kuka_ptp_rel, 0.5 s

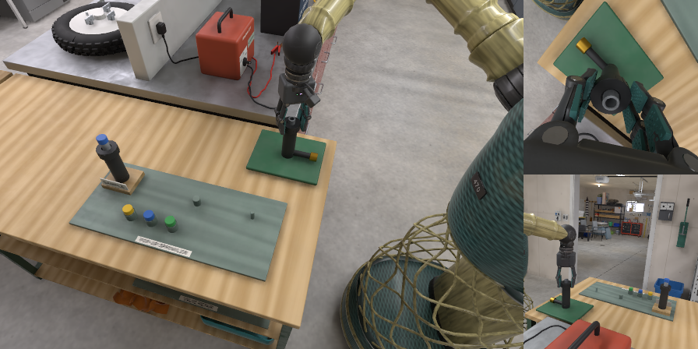R joints 123 51 59 122 105 75 -47, 621 -204 146, 1 0 -100, 94 35 1, 49. Torso joints 624. Camera 631 469 734, 7 -63 -78, -99 -13 2

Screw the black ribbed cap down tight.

PTP_REL {A1 3.25, A2 -1.42, A3 -4.16, A4 -0.10, A5 1.73, A6 -2.57, A7 54.38}
GRIP(40.0)
